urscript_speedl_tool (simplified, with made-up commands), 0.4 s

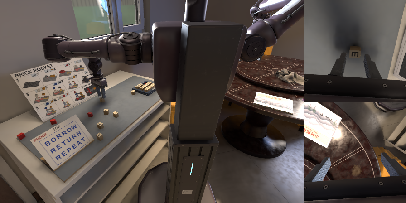R 602 303 967, 0 100 0, -100 0 -3, 110. L -345 524 912, 0 100 0, -79 0 61, 38. Base. Camera 582, -1 53 85, 100 1 0

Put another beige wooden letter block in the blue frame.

right: speedl(in_tool([0.000, 0.000, 0.000, 0.00, 0.00, 0.00]), a=5)
right: rq_move(0)
left: speedl(in_tool([0.000, -0.003, 0.014, 0.00, 0.00, 0.02]), a=5)
left: rq_move(167)
set_base([0.000, 0.000, 0.000])
